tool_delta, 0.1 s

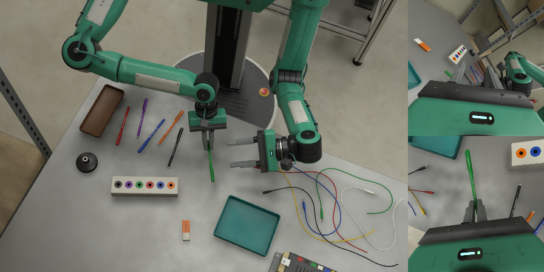R 63 1382 630, 7 88 -47, -99 2 -11, 7. L 125 1245 542, -98 21 -3, -15 -63 76, 51. Camera 2266, 3 90 43, 100 -4 0

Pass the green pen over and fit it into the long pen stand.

R515527478508512492493 L494496533489493490485
